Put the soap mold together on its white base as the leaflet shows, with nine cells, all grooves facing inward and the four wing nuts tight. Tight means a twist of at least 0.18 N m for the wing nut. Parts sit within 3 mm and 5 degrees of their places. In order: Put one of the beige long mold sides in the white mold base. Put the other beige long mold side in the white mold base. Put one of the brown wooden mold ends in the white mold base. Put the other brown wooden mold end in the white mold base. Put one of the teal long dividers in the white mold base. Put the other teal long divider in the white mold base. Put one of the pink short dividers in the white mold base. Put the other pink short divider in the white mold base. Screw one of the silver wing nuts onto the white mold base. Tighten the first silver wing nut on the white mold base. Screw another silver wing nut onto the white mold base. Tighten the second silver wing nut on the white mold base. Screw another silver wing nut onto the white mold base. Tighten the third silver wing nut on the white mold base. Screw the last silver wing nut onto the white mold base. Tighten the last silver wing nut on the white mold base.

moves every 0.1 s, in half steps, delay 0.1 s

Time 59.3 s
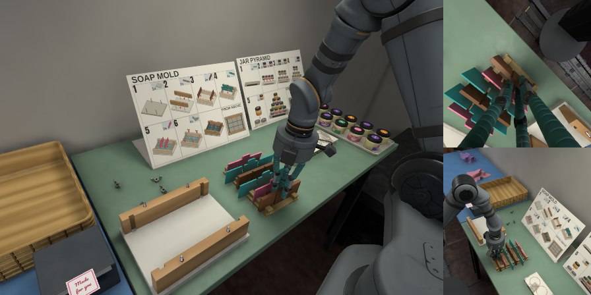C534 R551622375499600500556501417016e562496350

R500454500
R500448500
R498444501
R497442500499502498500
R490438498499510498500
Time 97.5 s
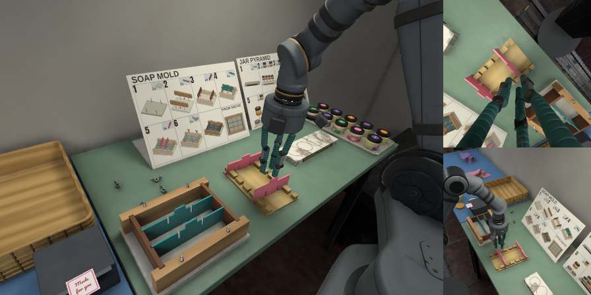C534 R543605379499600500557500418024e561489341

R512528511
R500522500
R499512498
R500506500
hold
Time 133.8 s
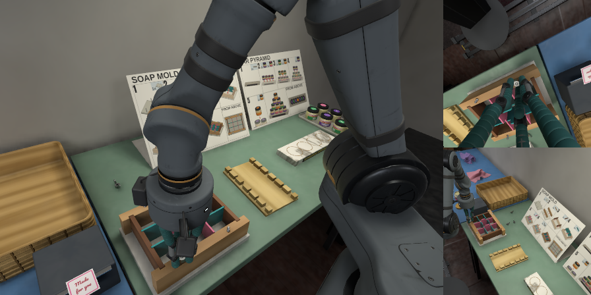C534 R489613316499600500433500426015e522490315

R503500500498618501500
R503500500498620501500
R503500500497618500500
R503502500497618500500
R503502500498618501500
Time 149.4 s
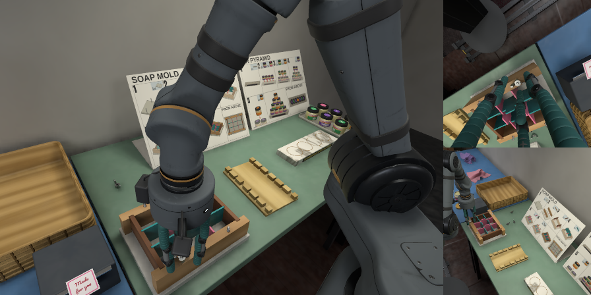C534 R489613317499600500444499417044e522490316

R500500500502382499500
R498500501502384499500
R498500501502382499500
R500500500500384500500
R500500500500384500500
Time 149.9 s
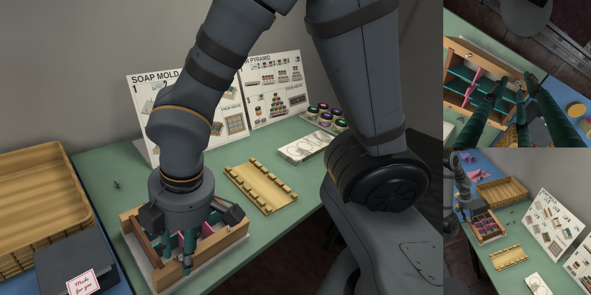C534 R489613317499600500548501412044e522490316

R501500502500382500500
R501500502502382499500
R500500500502382499500
R498500501500382500500
R498500501500384500500
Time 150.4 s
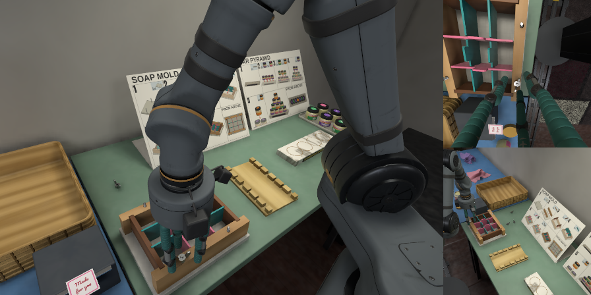C534 R489613317500600500600500502044e521490316

R498500501501384502500e504502499
R499500498501392502460
R500500500500430500460
R500500500500474500460
R498500501500496500462
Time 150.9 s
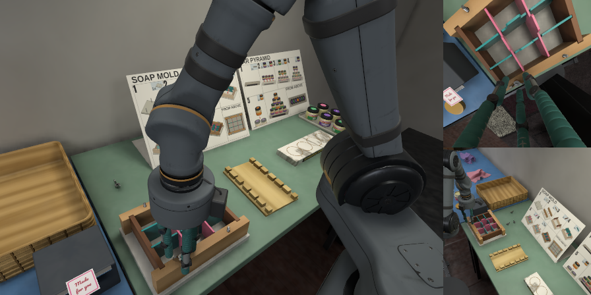C534 R489613317499600500564501577034e521490316

R500500500
hold
hold
hold
hold
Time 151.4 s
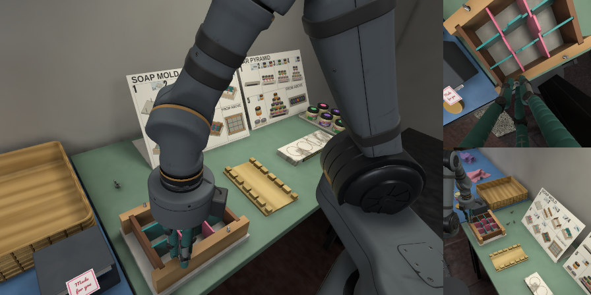C534 R489613317499600499564501577016e521490316

hold
hold
hold
R500500500501546502500
R500500500500592500500
R500500500500610500500
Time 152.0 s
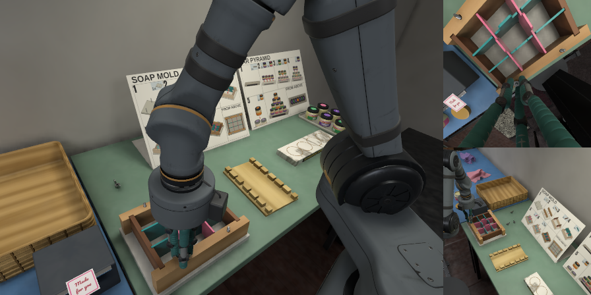C534 R489613317499600500580501560015e521490316

R500500500500612500500
R500500500500612500500
R500500500500610500500e506506501
R501500502500612500500
R501500502500612500500
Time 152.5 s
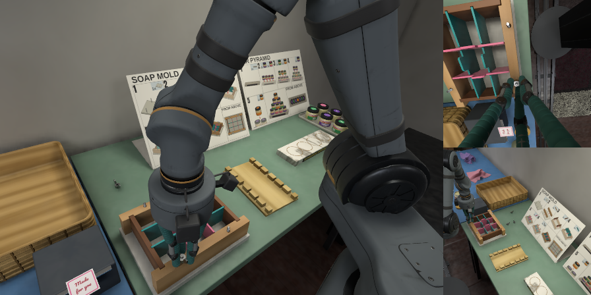C534 R489613317499600500588501452015e522490316

R500500503499612498500
R501500502499612498500
R501500502498612501500
R501500502498612501500
R501500502499612498500
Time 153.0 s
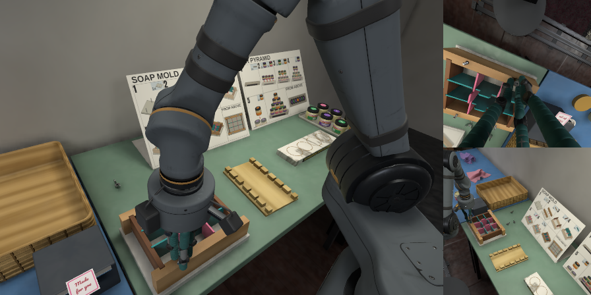C534 R489613316499600500515501401015e522490316

R501500502499612498500
R503500503499612498500
R503500503498612501500
R503500503498614501500
R503500500500614500500
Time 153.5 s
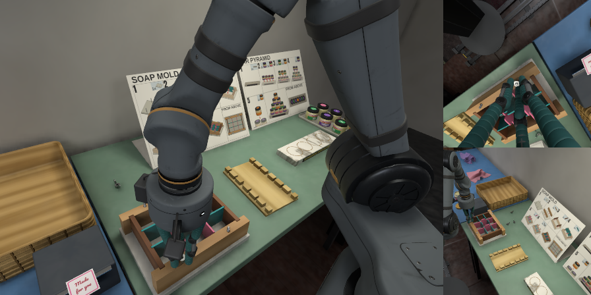C534 R489613316499600500423499437015e522490316

R503500500499612498500
R503500500497610500500
R503500500497598500500e508502504
R503500500499586498500
R503500500500580500500
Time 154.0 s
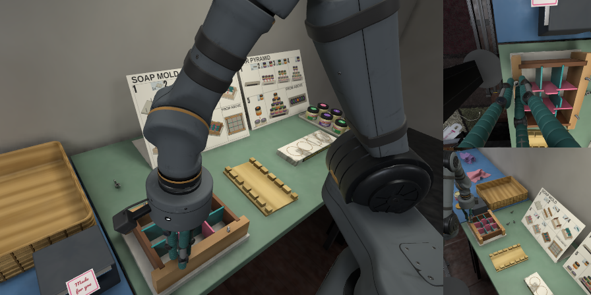C534 R488613317499600500404499528015e522491316

R503500500498580501500
R503500500498578501500
R502500499498574501500
R502500499500548500500
hold
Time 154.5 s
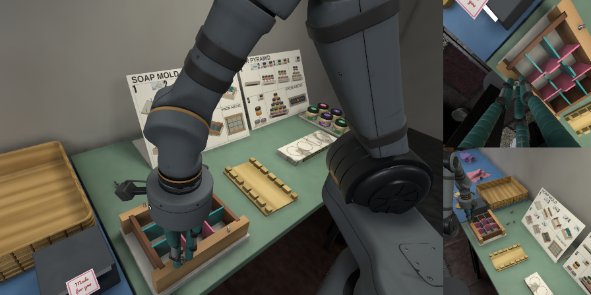C534 R489613317499600501443499582015e522491316

R502500499498506501500
hold
hold
hold
R502498499498502501521
hold
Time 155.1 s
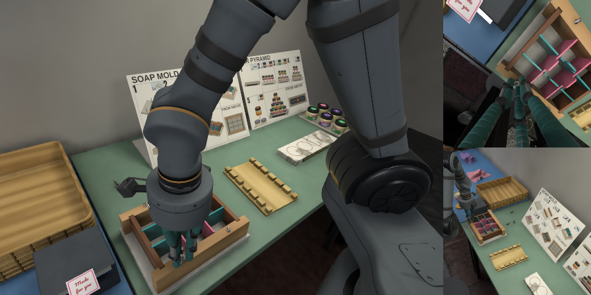C534 R489613317499600501446499584015e522491316

hold
hold
hold
hold
hold
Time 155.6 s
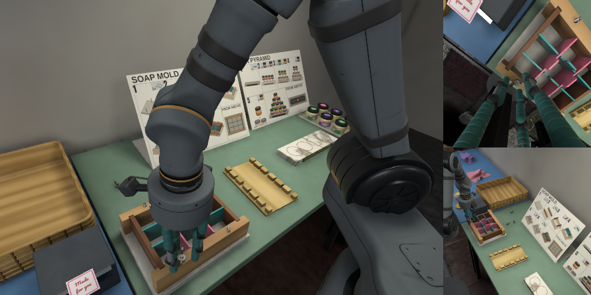C534 R489613317499600500447499585036e523491316

hold
R500482500
R498464501500496500503
R494452515500478500500
R488452536502454499500
R478468559500424497500
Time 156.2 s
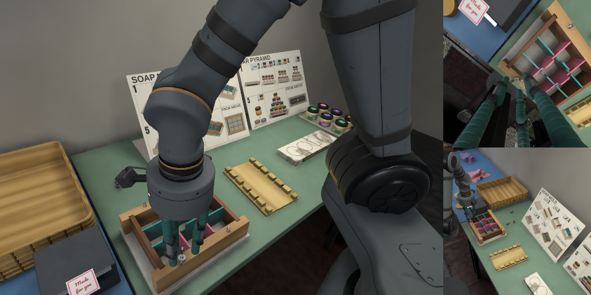C534 R488606318498600500441499581040e527488316

R472490577499398498500
R471502585500388500500
R470502588501386502500
R469500586501386502500
R469500586501386502500
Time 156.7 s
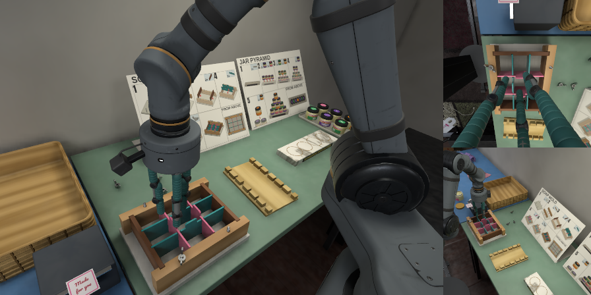C534 R482602337499600499400500505039e524490325

R469500586501386502500
R471500585501386502500
R469500583504386502500
R469502586504386502500
R469502583501388502500
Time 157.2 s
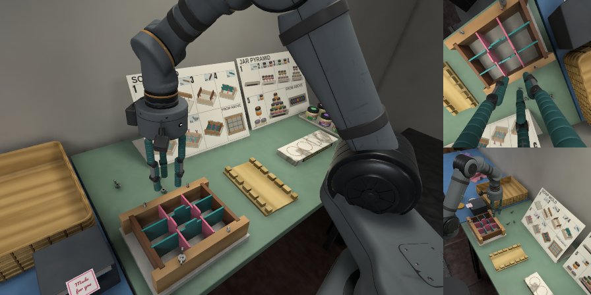C534 R474602361500600499446499416039e517497337

R473504581501392502500
R478524562503414500500e478542536
R486544540503444500500
R492554519501472502500
R497554505
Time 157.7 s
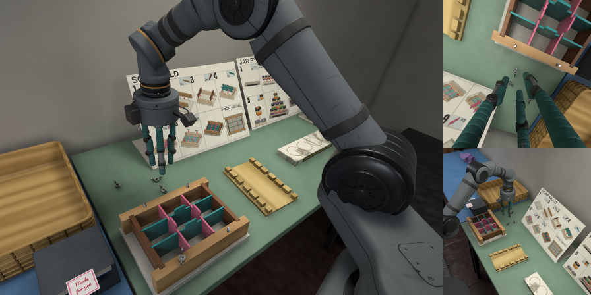C534 R468609379500600499529499404039e509510349

R502554499
R502550499
R500542500
R500532500
R500518500
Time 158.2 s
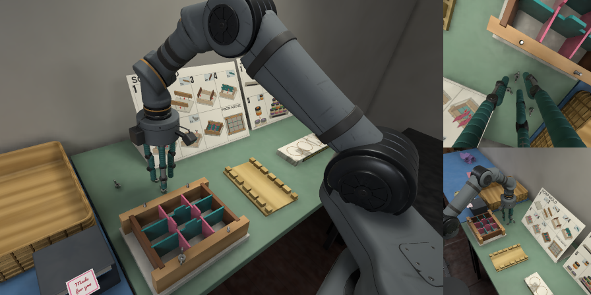C534 R467621379500600500530500405039e507515351

R499510498
hold
R500502500
hold
hold
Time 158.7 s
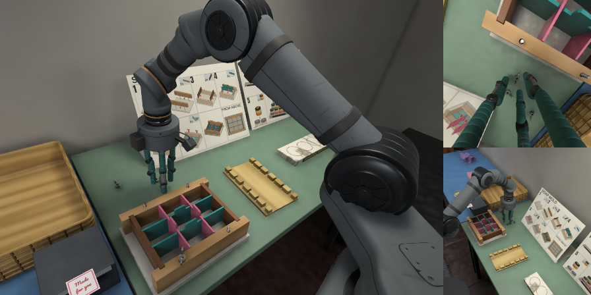C534 R467624379500600500530500405039e506516351

hold
R500504500
R500510500
R500520500
R500526500
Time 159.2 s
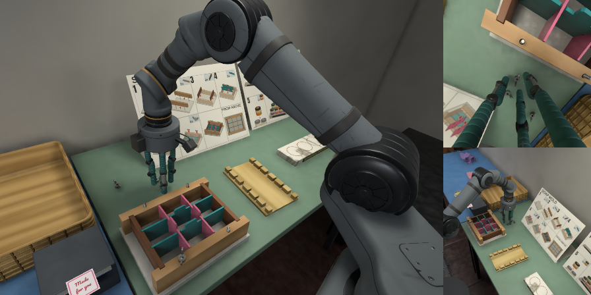C534 R467626379500600500530500405039e506518352

R500526500
R500520500
R500510500
R500502500
hold
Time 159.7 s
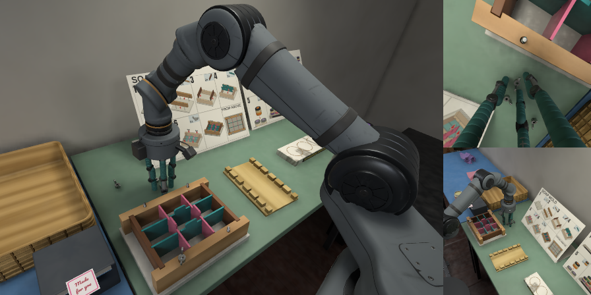C534 R467630379500600500530500405039e505520352

R500500500500500500461
hold
hold
hold
hold
hold
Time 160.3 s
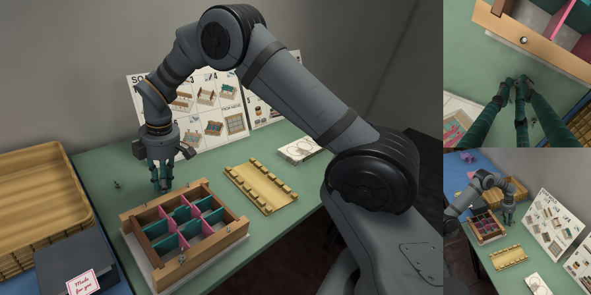C534 R467630379500600500530500405020e505520352

hold
hold
hold
hold
hold
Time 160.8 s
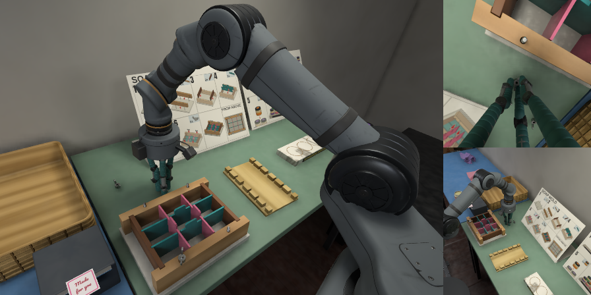C534 R467630379500600500530500405015e505520352

hold
R500484500
R500466500
R500450500
R500440500
R500436500
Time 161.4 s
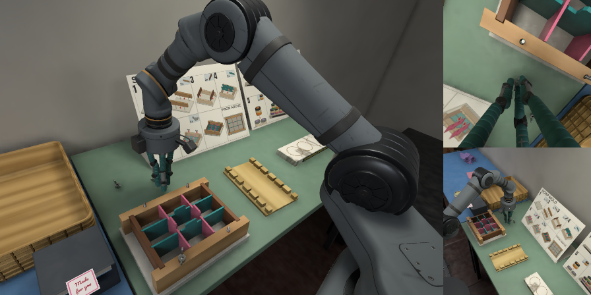C534 R467624379499600500530500405015e506516351

R500434500
R502424499
R509414492499494498500
R532430469500470497500
R559458445502446499500
